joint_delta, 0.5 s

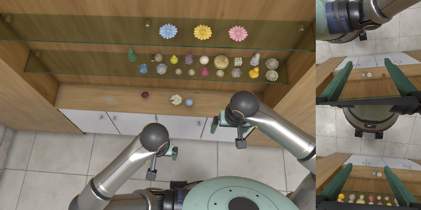R joints 161 3 -111 68 -20 107 -118, 285 2 630, 0 0 -100, 0 100 0, 80. L joints 13 144 45 101 -16 114 -133, 187 214 630, 0 0 -100, 0 100 0, 80. Torso joints 275. Camera 15 156 1480, 38 9 -92, 8 -99 -6

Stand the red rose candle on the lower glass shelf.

R500495500483501512497500 L498505502486501509497500 T448
